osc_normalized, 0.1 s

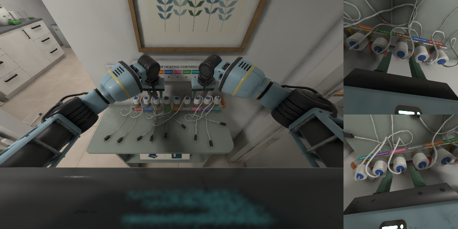R 604 -151 170, 26 2 -97, -5 100 1, 48. L 605 90 169, 26 -1 -96, 3 100 0, 48. Base. Head 0 51. Camera 107 0 605, 63 0 -77, 0 -100 0

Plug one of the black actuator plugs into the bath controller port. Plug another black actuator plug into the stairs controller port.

[-0.021, 0.009, 0.032, 0.014, 0.006, 0.191, 0.13, -0.040, 0.034, 0.037, 0.000, -0.001, -0.170, 0.39, 0.000, 0.000, 0.000, 0.000, 0.000]
